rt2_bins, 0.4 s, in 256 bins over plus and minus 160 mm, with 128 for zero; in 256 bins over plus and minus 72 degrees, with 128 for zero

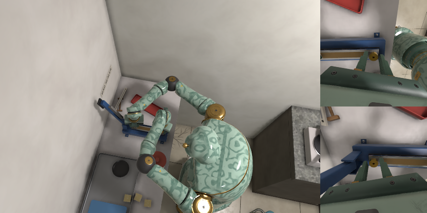R 578 -147 91, 7 1 -100, -95 -29 -7, 33. L 401 -157 90, 0 0 -100, -98 20 0, 33. Base. Camera 313 366 1494, 9 -44 -90, -97 -25 2

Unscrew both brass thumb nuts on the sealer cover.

0 129 127 127 133 131 43 178 128 128 127 128 128 43 180 128 128 128
